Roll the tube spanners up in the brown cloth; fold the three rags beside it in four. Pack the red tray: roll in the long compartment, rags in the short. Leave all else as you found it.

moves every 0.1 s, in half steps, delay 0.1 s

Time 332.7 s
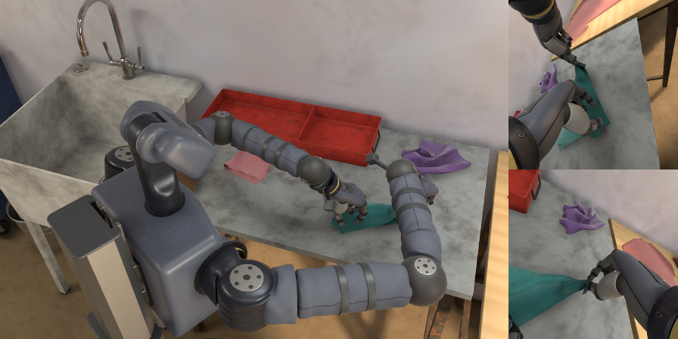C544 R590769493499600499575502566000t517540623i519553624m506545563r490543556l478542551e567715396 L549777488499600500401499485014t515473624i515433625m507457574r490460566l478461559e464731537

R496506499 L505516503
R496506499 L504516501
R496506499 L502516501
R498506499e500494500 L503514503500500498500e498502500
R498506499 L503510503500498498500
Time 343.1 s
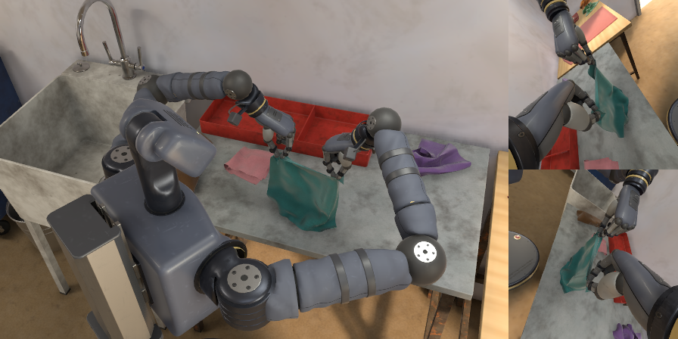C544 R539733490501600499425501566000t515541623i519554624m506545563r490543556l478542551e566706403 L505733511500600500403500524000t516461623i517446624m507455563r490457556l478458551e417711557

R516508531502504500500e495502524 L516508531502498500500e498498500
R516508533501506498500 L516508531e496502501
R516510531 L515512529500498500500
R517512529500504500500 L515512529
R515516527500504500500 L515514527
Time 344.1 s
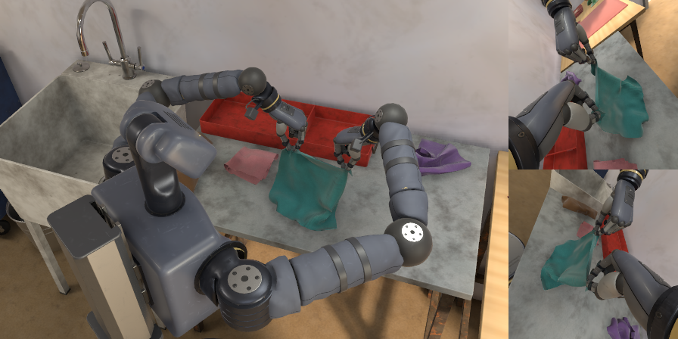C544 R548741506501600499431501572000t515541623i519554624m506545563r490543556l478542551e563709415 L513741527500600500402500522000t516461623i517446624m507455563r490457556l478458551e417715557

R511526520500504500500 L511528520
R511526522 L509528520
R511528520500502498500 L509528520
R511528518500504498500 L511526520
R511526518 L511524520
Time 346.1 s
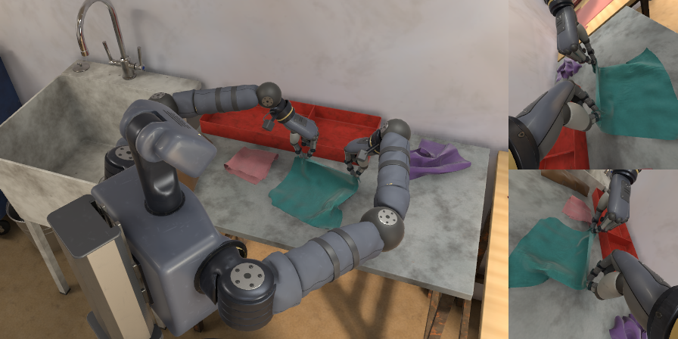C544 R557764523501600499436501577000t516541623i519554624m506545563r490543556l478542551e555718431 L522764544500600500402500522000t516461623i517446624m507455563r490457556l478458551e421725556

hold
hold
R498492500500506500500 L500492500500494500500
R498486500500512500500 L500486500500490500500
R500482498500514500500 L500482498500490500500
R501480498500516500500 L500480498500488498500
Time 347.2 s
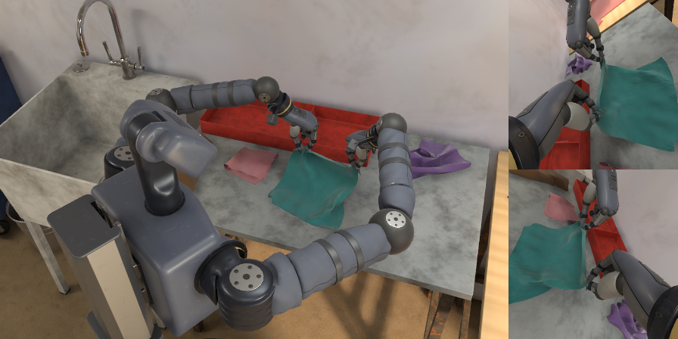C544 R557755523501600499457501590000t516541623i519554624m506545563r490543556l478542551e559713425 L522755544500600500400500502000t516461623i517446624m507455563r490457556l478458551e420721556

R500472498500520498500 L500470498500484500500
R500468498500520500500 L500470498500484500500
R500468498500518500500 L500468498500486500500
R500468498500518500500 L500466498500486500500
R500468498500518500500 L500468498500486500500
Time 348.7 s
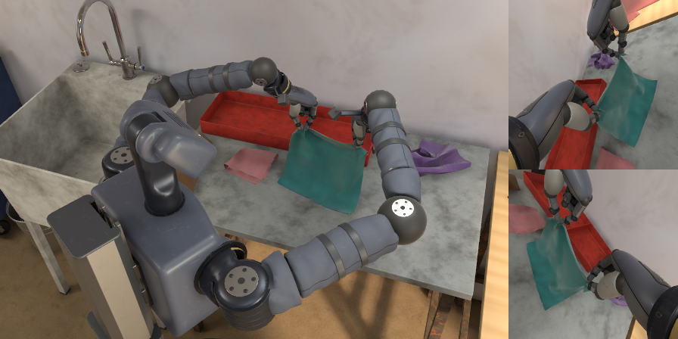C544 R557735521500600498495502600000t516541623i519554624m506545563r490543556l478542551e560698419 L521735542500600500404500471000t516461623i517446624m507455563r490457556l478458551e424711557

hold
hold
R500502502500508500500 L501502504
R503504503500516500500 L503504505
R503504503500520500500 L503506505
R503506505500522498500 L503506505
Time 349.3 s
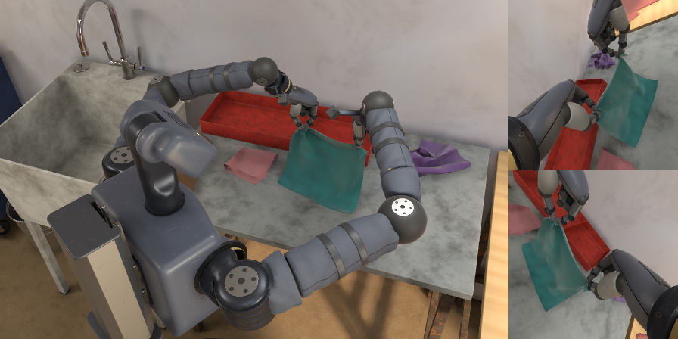C544 R557736521500600498505502600000t516541623i519554624m506545563r490543556l478542551e560697419 L522736543500600500404500471000t516461623i517446624m507455563r490457556l478458551e424711557

R504508507500522498500 L502508508
R504510507500522500500 L502510510
R504510507500522500500 L504512509
R504512507500520500500 L506512509
R506512509502518500500 L506512509
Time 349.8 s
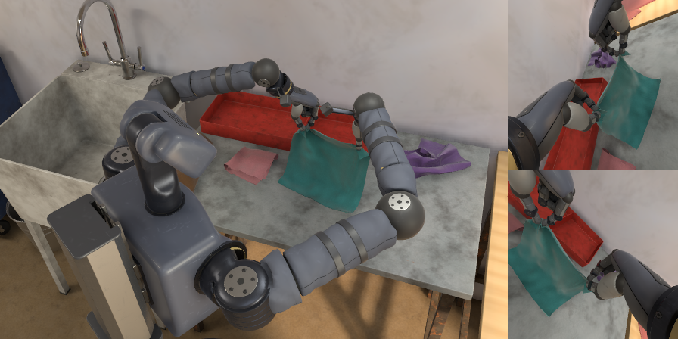C544 R558739523500600498525502597000t516541623i519554624m506545563r490543556l478542551e559696421 L523738546500600500404500472000t516461623i517446624m507455563r490457556l478458551e424712557

R506514509502516500500 L505514511
R504518509500514500500 L505516511502502500500
R505520511500514500500e493498514 L505520513
R507520513500512500500 L507522513500502500500
R509522512500510500500 L507524513500504500500
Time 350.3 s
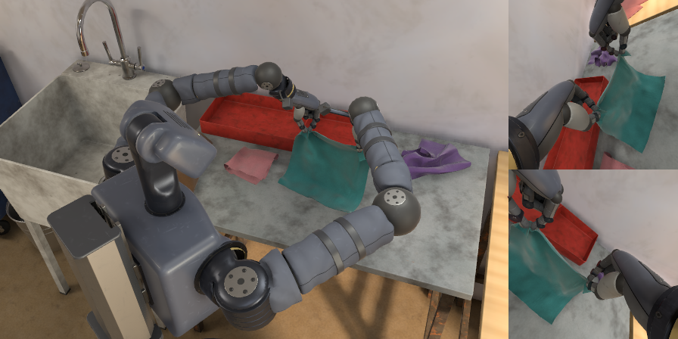C544 R560743526500600498537502593000t516541623i519554624m506545563r490543556l478542551e558696423 L525743549500600500404500472000t516461623i517446624m507455563r490457556l478458551e424714557

R507526513500510500500 L507524513500504500500
R507526513500508498500 L507526513500504500500
R507526513500506498500 L507526513
R507526513500504500500 L505524513500504500500
R507524511 L505524511500504500500e502504500
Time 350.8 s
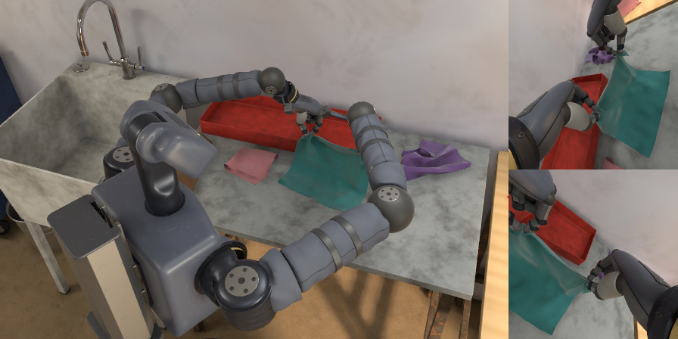C544 R562751530500600498545502590000t516541623i519554624m506545563r490543556l478542551e556700428 L527751553500600500403500477000t516461623i517446624m507455563r490457556l478458551e425718556

R506524509 L506524509500504500500e502504500
R504522509 L505522511e502504500
R505520511 L504522509500504500500e502506500
R504520509 L504520509500504498500e500512498
R504520509 L504520509500504498500
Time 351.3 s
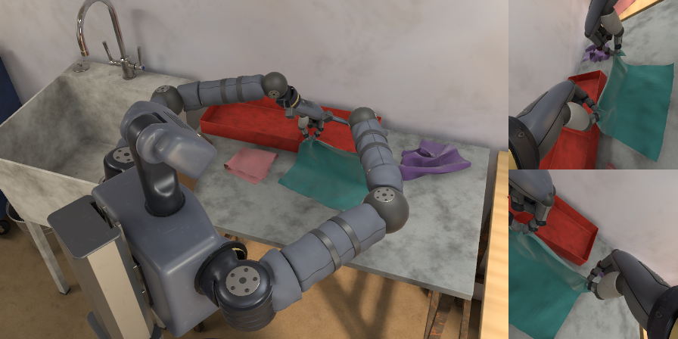C544 R564756533499600498545502590000t516541623i519554624m506545563r490543556l478542551e555703431 L528756555500600500402500480000t516461623i517446624m507455563r490457556l478458551e425719556

R504518509 L504518507500504500500t501484494
R504520507 L504518507500504500500
R505516505 L504516507
R503514505 L503514505500502500500
hold
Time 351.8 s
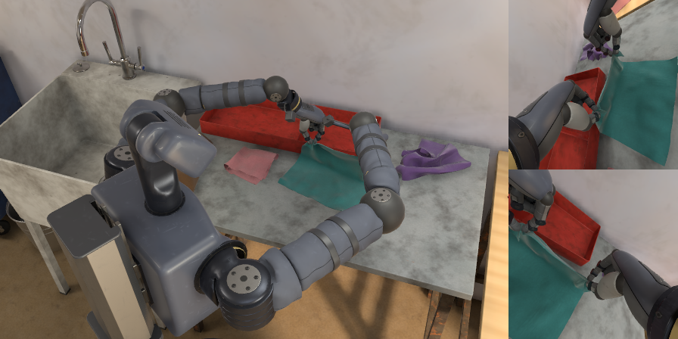C544 R565762535499600498545502589000t516541623i519554624m506545563r490543556l478542551e554707433 L529762558500600500401500483000t516460623i517446624m507455563r490457556l478458551e426722556

R500502500
hold
hold
L500500500
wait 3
R497500495500494500500 L499500496500504500500
R494500491500486500500 L496500493500508500500
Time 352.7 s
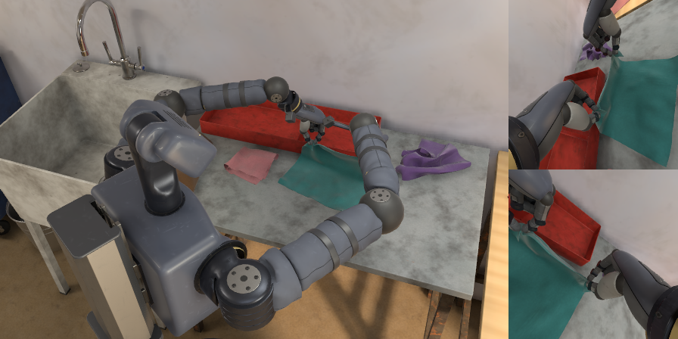C544 R565762535500600498544502590000t516541623i519554624m506545563r490543556l478542551e554707433 L529762557500600500401500484000t516460623i517446624m507455563r490457556l478458551e426722555

R491500488500484500500 L493498489500510500500
R490500486500484500500 L491500488500510500500
R488500486500480502500 L491502488500512500500
R490502486500480502500 L491502490500512502500
R490502486500478500500e508500484 L491502488500512502500
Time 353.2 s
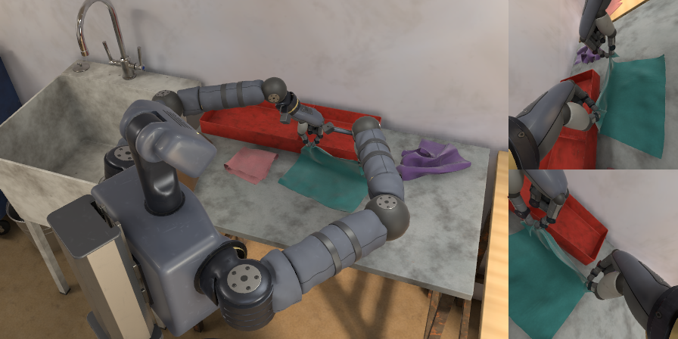C544 R563762532500600498530502595000t516541623i519554624m506545563r490543556l478542551e556708429 L528762555500600500400500493000t516460623i517446624m507455563r490457556l478458551e424723556

R490502484500478500500 L490502486500512500500e492498502
R488502482500478500500 L490502486500514500500
R486504483500476500500 L490500486500514500500
R488504482500474502500 L490504484500514500500
R488504484500474502500 L490504484500516500500
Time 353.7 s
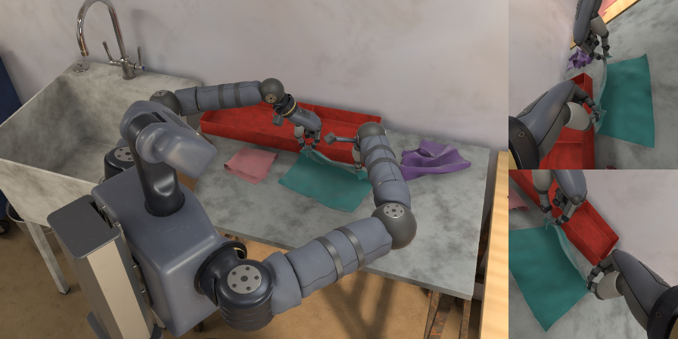C544 R559763527500600498506502600000t516541623i519554624m506545563r490543556l478542551e559710424 L525763551500600500400500506000t516460623i517446624m507455563r490457556l478458551e422723556

R488506482500474500500 L488504484500516500500
R485506481500474500500 L488504486500514500500
R483506481498474500500 L488506484498516500500
R485506481498474500500 L488506482500516500500
R486508483500474500500 L488508484500516500500
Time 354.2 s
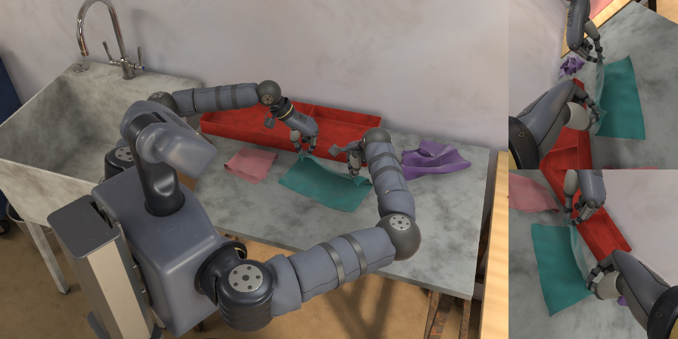C544 R555765522500600498481502598000t516541623i519554624m506545563r490543556l478542551e561714421 L522764547500600500402500522000t516460623i517446624m507455563r490457556l478458551e420724556

R486510483500474500500 L488510484500516500500
R485512481500472500500 L488512484500516500500
R485510481500474502500 L488510484500516500500
R486510483500474502500 L488510484500516500500
R486512483500474500500e500506500 L488512484498514500500
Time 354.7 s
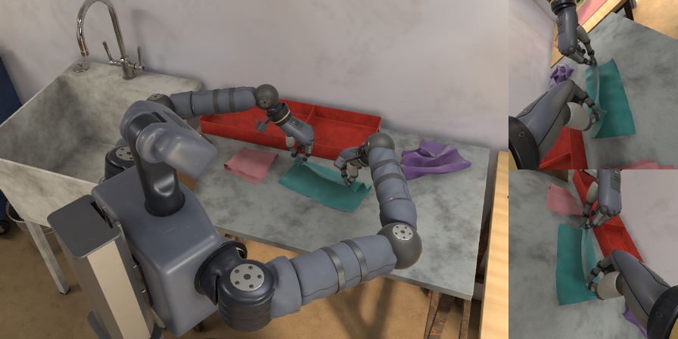C544 R551768517500600498457502590000t515541623i519554624m506545563r490543556l478542551e561719419 L518767542500600501407500536000t516460623i517446624m507455563r490457556l478458551e418726556

R486512485500476500500 L488514486498514500500
R488514484498476500500 L488514486500514500500
R488516486498478500500 L490514486500512500500
R489516488500478500500 L490516486500512500500
R489516488500478500500 L491518488500512500500
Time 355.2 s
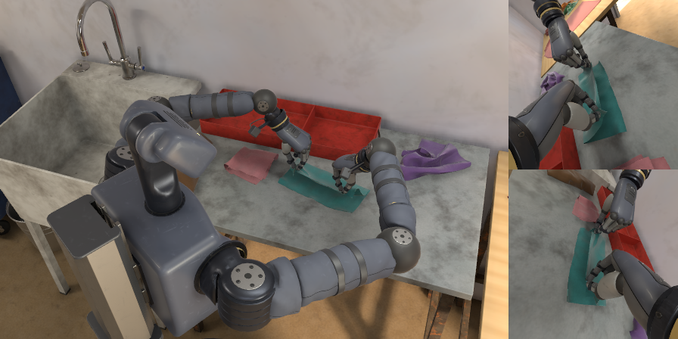C544 R548772513501600498437502578000t515541623i519554624m506545563r490543556l478542551e561722419 L515771538500600500412500548000t516460623i517446624m507455563r490457556l478458551e417728555

R491518488500480500500 L493520489500510500500
R491518488500482500500 L493520489500510500500
R491518490500484500500 L493520489500510500500
R492518492500484500500 L494518491500508500500
R494514493500486500500 L494516493500506500500
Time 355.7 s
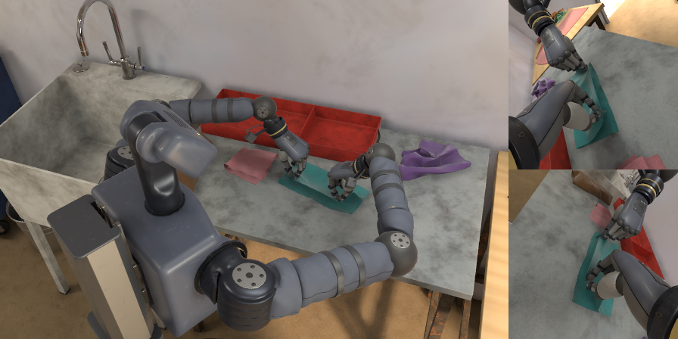C544 R545777510501600499424502565000t515541623i519554624m506545563r490543556l478542551e560725420 L513777535500600500418500557000t516460623i517446624m507455563r490457556l478458551e416731555

R497508495500492500500 L497510495500504500500
L500502498
hold
hold
hold
R500504500500502500500 L500504500
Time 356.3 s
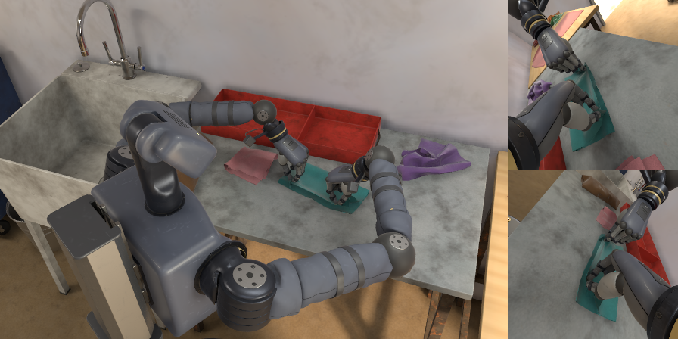C544 R544778510501600499421502561000t515541623i519554624m506545563r490543556l478542551e559726420 L513778535500600500419500559000t516460623i517446624m507455563r490457556l478458551e416731555

R500508500500504500500 L500508500
R500512498500506502500 L498510499
R501512498502506501500 L498510499498500499500
R501512498502506501500 L498512499
R500510500500506502500 L498514499500500498500
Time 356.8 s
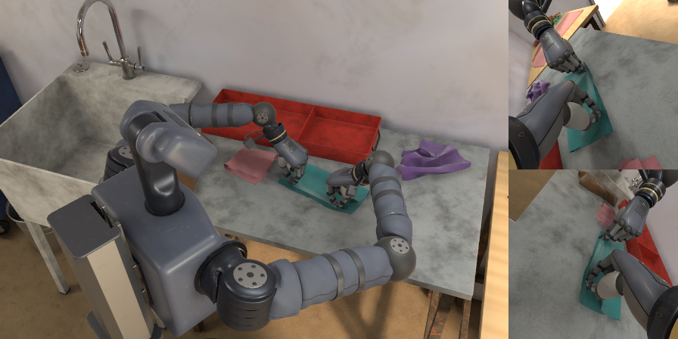C544 R544781509500600500424500565000t515541623i519554624m506545563r490543556l478542551e560728418 L512781534501600499419501558000t516460623i517446624m507455563r490457556l478458551e415732554

R500510500500506502500 L500512500500500498500
R500510500502506501500 L500510500
hold
R500502498500500500500
hold
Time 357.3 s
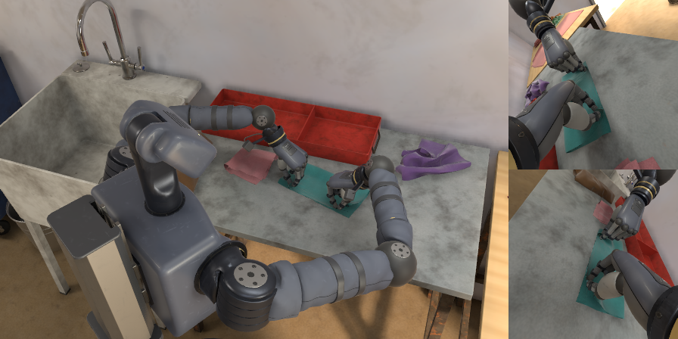C544 R544783509499600501427499568000t515541623i519554624m506545563r490543556l478542551e560729417 L512783534502600499419502558000t516460623i517446624m507455563r490457556l478458551e415733554

R500500500
L500502500
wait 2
L498502500498498499500t501486495i502514495m500500501l500500501
L497504503t500494498i501506498m500502503r500502503l501502502
Lt499503501i499497501m499501507r500501505l501503504
L497502503t499507501i499493501r500502506l501502508
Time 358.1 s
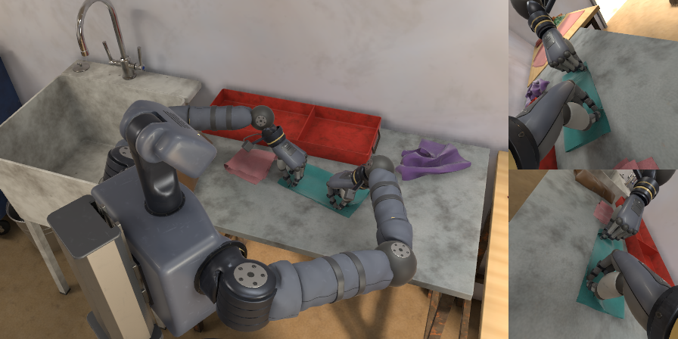C544 R544783509499600501426499568000t515541623i519554624m506545563r490543556l478542551e560729417 L512783534502600498418503558000t516460623i516446624m507456564r490458557l478458552e414734554

L497502503t500508501i499492501m500500504
L497502503t500509501i499492501m500500502r500500502l500500504
L497502503t500509501i499492501m500500502r500500502
L497502503t500509501i499492500m500500502r500500502e497492503
Re502494500 L497502503t500508501i499493500m500500502r500500502
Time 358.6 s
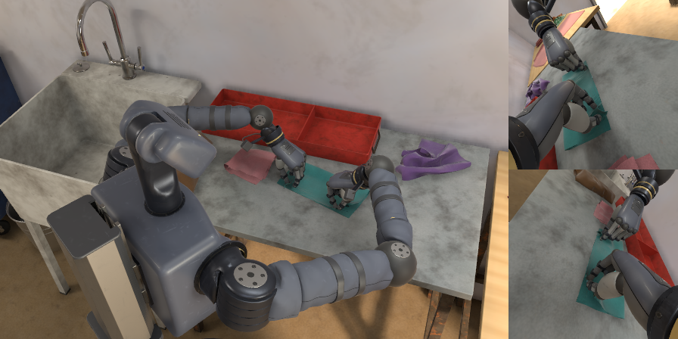C544 R544783509499600501426499568000t515541623i519554624m506545563r490543556l478542551e560729417 L511783535503600498418503558005t515468624i516438625m506457571r490459563l478461559e413734554

L497502505t500509501i499493500m500500502r500500502
L497502505i499497500m500500502
L497504505t500509500i500501500
L495504503
L495502503t501509500i501501500
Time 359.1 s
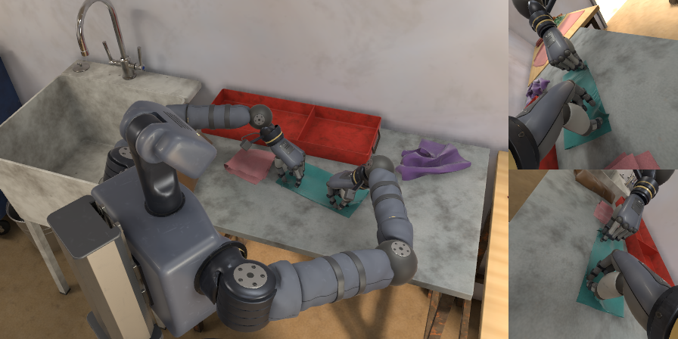C544 R544783509499600501426499568000t515541623i519554624m506545563r490543556l478542551e560729417 L511783536503600498418503558015t515474624i515431625m506457574r490459566l479461559e413732554

L497502505t501507501
L497502505t501507501i500498500
L497502503
L495504503t500504501
Lt500498500i500504499
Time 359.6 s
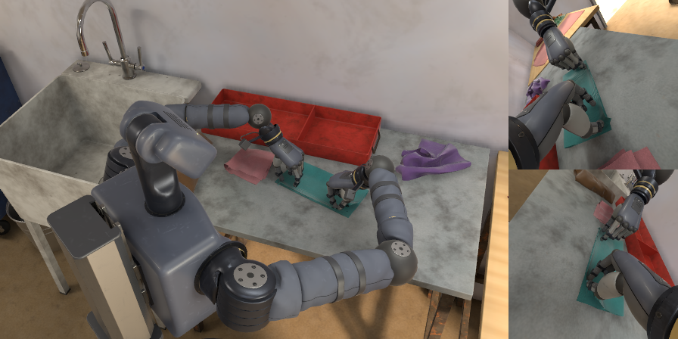C544 R544783509499600501426499568000t515541623i519554624m506545563r490543556l478542551e560729417 L510783536502600498418503558021t515480624i515430625m506457574r490459566l479461559e412732554

L497504503t501493499i501508498m500500498r500500498l500500498
L497504503t501490498i501511498m500500497r500500497l501500497
Lt500500501i500496501m500500501r500500501l500500501
Lr500500502l500500502
Lt499506501i499492501l500500502
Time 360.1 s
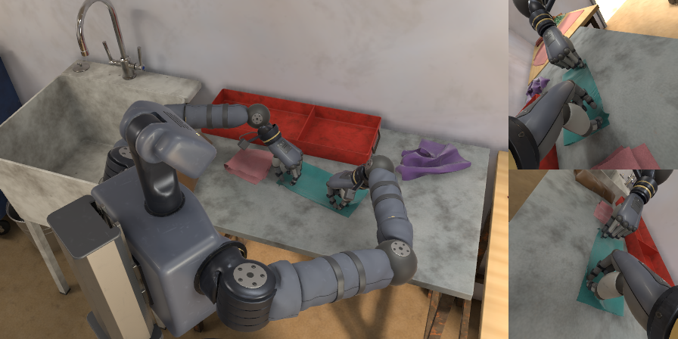C544 R544783509499600501426499568000t515541623i519554624m506545563r490543556l478542551e560729417 L509783537502600498418503558012t516473624i516435625m507457573r490460565l479461558e411732554

Lt499506501
hold
Lt500505501
Rt502513495i500487495 Lt500505501
R500498502502500501500t502511496i500489496
R500496502503500503500t501510496i500490496m500500501r500500501 Lt500505501
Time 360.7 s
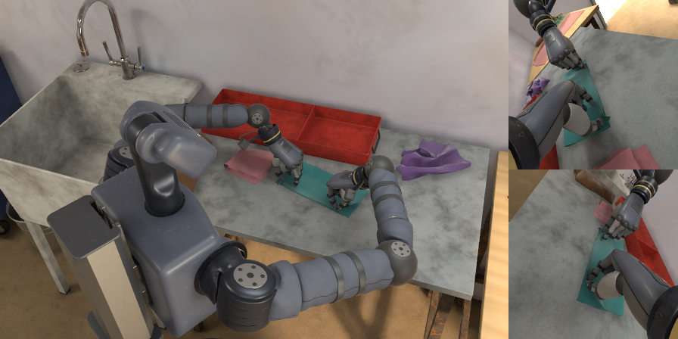C544 R544783509499600501426498568000t514540623i517554624m506545563r490543556l478542551e560729417 L509783537502600498418503558018t515476624i515430625m506457575r490459566l479461559e411732554

R501496504503500503500t502505498i500495498m500499504r500498504l500499501
R501496504503500503500t501496500i499504500m500498509r500497508l501498506
R501496506t501493501i499507501m500499506r500498505l501498507
R505498505t502489501i499511501 L499504502
R508500508t501492501i499508501m500500502r500500502l500499504
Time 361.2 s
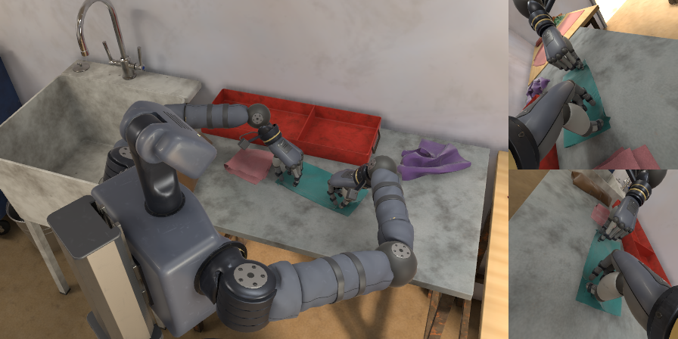C544 R545782510496600503426495568003t515534624i516560625m506544570r490540562l479540558e560729417 L509783537502600498418503558019t515477625i515430625m506457575r490459566l479461559e411732554

R510500508t500494500i499505500m500500502l500500502
R505500505t500498500m500500502r500500502l500500501
R503502503m500500502r500500502 Lt500503500
R502504501m500500502
R500506500
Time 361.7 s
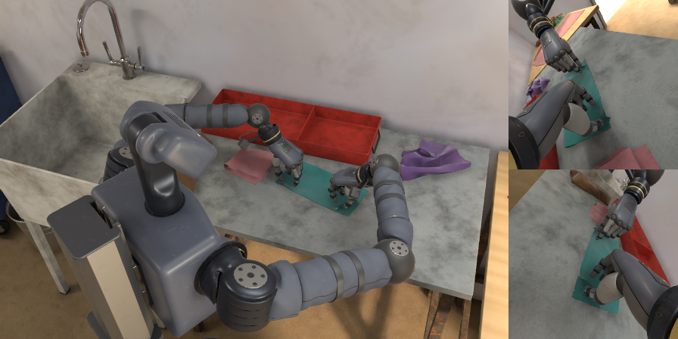C544 R546782512496600503427495568011t515528624i515565625m507543573r490540565l479539560e559729418 L509783537502600498418503558019t515477625i515430625m506457575r490459566l479461559e411732554

R500506500
R500504500
R500504500
Lt501503500
hold
Rt500499501 Lt501502500
hold
Lt501502501
hold
R499504496500500502500
R501506494t500498500
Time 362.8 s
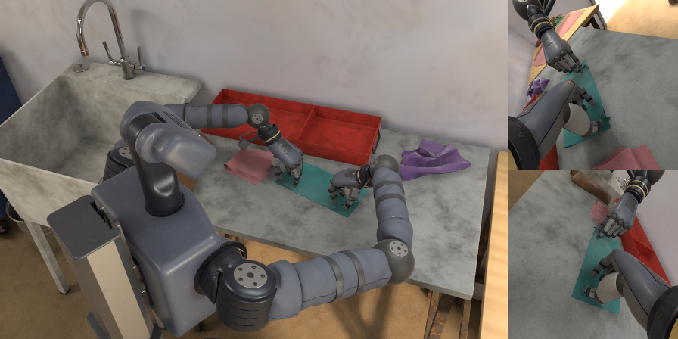C544 R546782512497600503426495568010t515529625i515565625m507543574r490540566l479539560e559730418 L509783537502600498418503558019t515477624i515430625m506457575r490459566l479461559e411732554

R500506492
R500506492
R502504491t501496501
R502504491t502495501i500501500
R502506491
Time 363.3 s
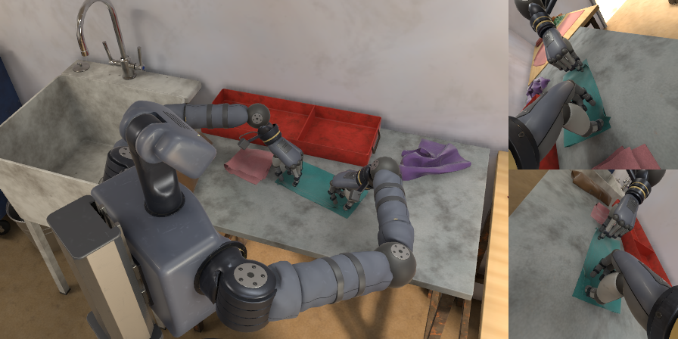C544 R546782510496600504426495568010t514530624i515565625m507543574r490540566l479539560e560730416 L509783537502600498418503558019t515477624i515430625m506457575r490459566l479461559e411732554

R502506491t502495501
R502506491
R502506491t502494501
R502506489t502493501
R502506489
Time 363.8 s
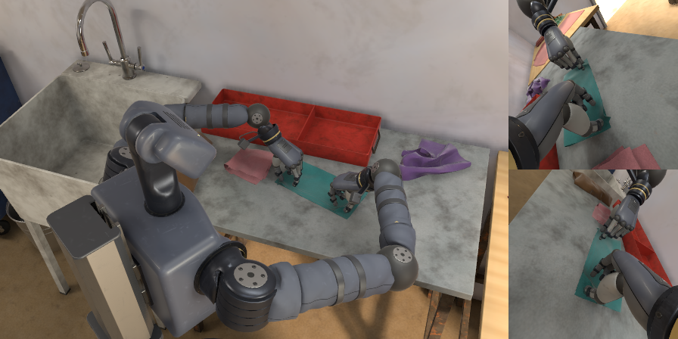C544 R546783508496600504426495567010t514530624i515566625m507544574r490540566l479539560e561730415 L509783537502600498418503558019t515477624i515430625m506457575r490459566l479461559e411732554

R502506491t502493501
R502506493
Rt502494501
hold
Rt502495501
hold
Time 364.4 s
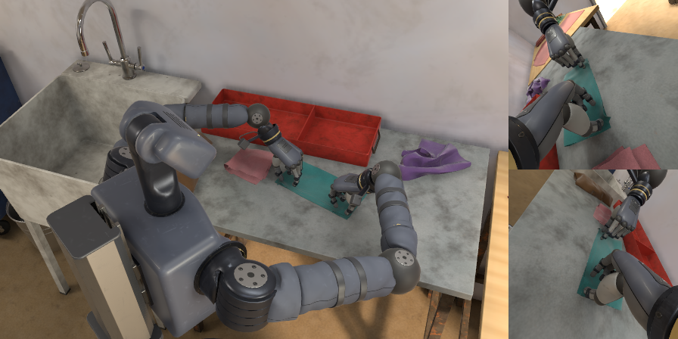C544 R546782506496600504426495568013t515527624i515566625m507544574r490540566l479539560e561730413 L509783537502600498418503558019t515477624i515430625m506457575r490459566l479461559e411732554

hold
R501494496 L500492502t501505500i500498500
R503482495t502496501 L500478500t501508500i500496500
R507472496t500499500 L502470500t500506500
R507468494t499504499e506478492 L504470499t499502500i500496500
R508468492500502500500t498504499 L505474497
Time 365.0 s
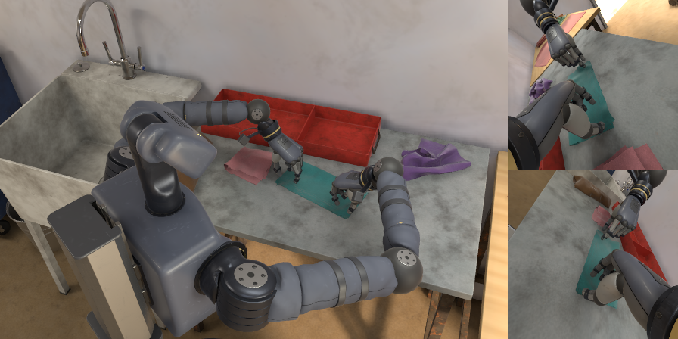C544 R547778506496600504426495568017t517523625i515566625m507544574r490540566l479539560e562729412 L509778537502600498418503558027t516484625i515426625m506457575r490459566l479461559e411731555

R512470491500506500500 L507474496t499500500i500497500
R518470488500508500500t499502500 L512474497
R520470483498510499500 L516476496t500502500i500497500
R524470482498514499500 L517478496i500498500
R528472479498516499500 L519480495502500501500t500503500i500497500
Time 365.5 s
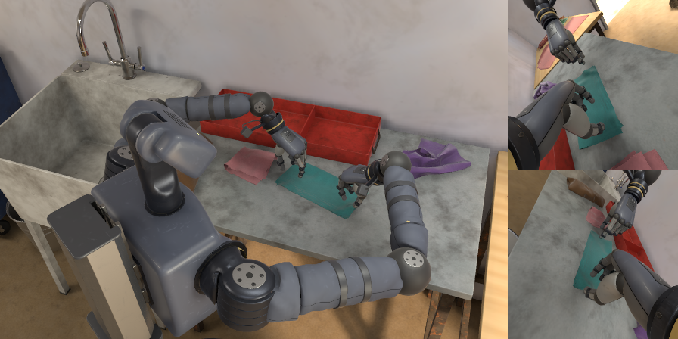C544 R552770502497600503432496573013t515527624i515566625m507544574r490540566l479539560e564724408 L512771536502600498418503558030t515484625i515422625m506457575r490459566l479461559e414729555

R529476476498518499500 L521482495
R531478476497520497500 L525486494t500503500i500498500
R533482475497522497500 L526490496500500502500
R533486475496522499500e507480469 L524492496t500502500i500498500
R530488478496520499500 L522494497502502501500
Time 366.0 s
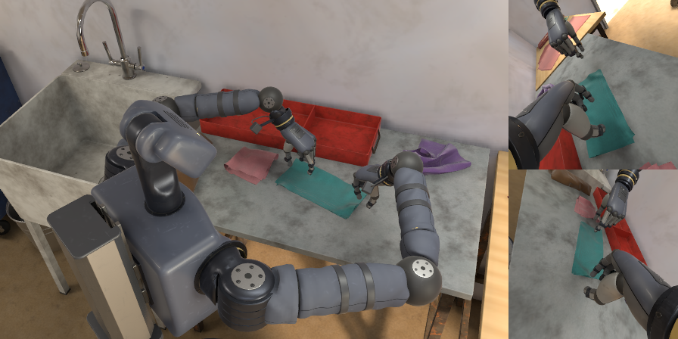C544 R561763495499600500448500586012t515528624i515566625m507544574r490540566l479539560e567718397 L519767535501600499418501558035t515488625i515419625m506457575r490459566l479461559e423727555

R526490481498518499500 L519498495
R516496488498510499500 L512500497
hold
hold
hold
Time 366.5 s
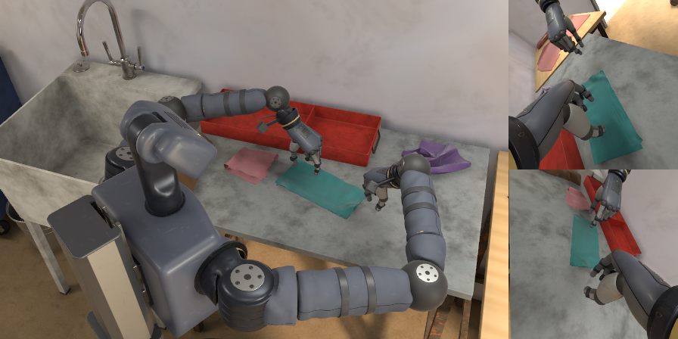C544 R565762492500600499456501590012t515528624i515566625m507544574r490540566l479539560e567716394 L522767534500600500419500559036t515488625i515418625m506457575r490459566l479461559e426727555

hold
L507504496
L517508494
L521510495
L521512495500502500500
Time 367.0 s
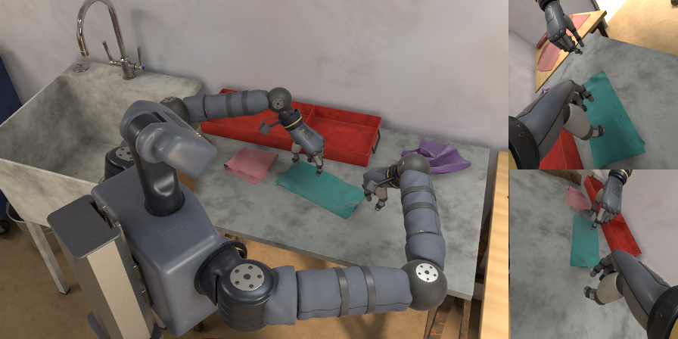C544 R565762492500600498456501590012t515528624i515566625m507544574r490540566l479539560e567716394 L525768533500600500419500559036t515488625i515418625m506457575r490459566l479461559e429728554

L521514495
L521516493
L519518495500502500500
L517518494
L516518496
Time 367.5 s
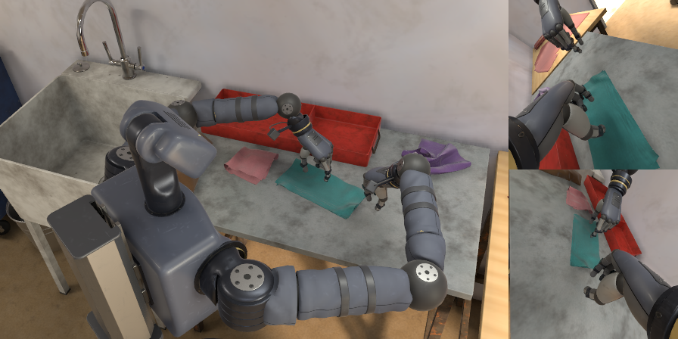C544 R565762492500600498456501590012t515528624i515566625m507544574r490540566l479539560e567716394 L531773532500600500420500560036t515488625i515418625m506457575r490459566l479461559e435730552

L514520497502500500500
L510522498e510500498
L507522496
L508520498
L504520499
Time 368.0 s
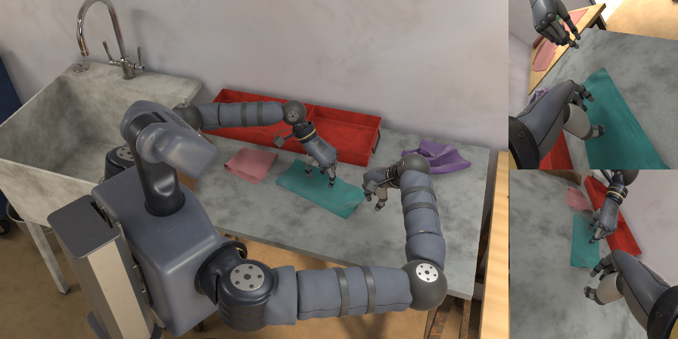C544 R565762492500600498456501590012t515528624i515566625m507544574r490540566l479539560e567716394 L534779531500600500420500560036t515488625i515418625m506457575r490459566l479461559e437732551

L502520500
L502518500
L500510500
L500502500
hold
